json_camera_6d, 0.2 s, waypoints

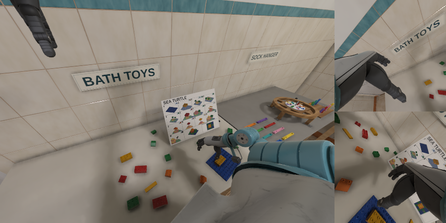R 215 217 593, 1 79 62, -78 -38 50, 76, tips 15 1 124, 24 92 126, 7 92 125. L -246 -136 231, 0 79 62, 63 48 -61, 96, tips 15 12 123, 21 -106 124, 4 -106 125. Base. Camera 634, 0 -79 -62
{"right": {"position": [0.215, 0.217, 0.593], "rotation": [-0.628, 0.483, -0.610, -0.778, -0.383, 0.498], "gripper": 0.076, "thumb": [0.015, 0.001, 0.124], "index": [0.024, 0.092, 0.126], "middle": [0.007, 0.092, 0.125]}, "left": {"position": [-0.246, -0.136, 0.231], "rotation": [0.774, -0.390, 0.498, 0.633, 0.478, -0.610], "gripper": 0.096, "thumb": [0.015, 0.012, 0.123], "index": [0.021, -0.106, 0.124], "middle": [0.004, -0.106, 0.125]}, "base": [0.000, 0.000, 0.000]}

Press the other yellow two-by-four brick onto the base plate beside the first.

{"right": {"position": [0.150, 0.210, 0.591], "rotation": [-0.483, 0.539, -0.690, -0.876, -0.299, 0.379], "gripper": 0.077, "thumb": [0.015, 0.000, 0.124], "index": [0.024, 0.093, 0.126], "middle": [0.007, 0.093, 0.125]}, "left": {"position": [-0.246, -0.136, 0.231], "rotation": [0.775, -0.390, 0.498, 0.632, 0.477, -0.610], "gripper": 0.096, "thumb": [0.015, 0.012, 0.123], "index": [0.021, -0.106, 0.124], "middle": [0.004, -0.106, 0.125]}, "base": [0.000, 0.000, 0.000]}
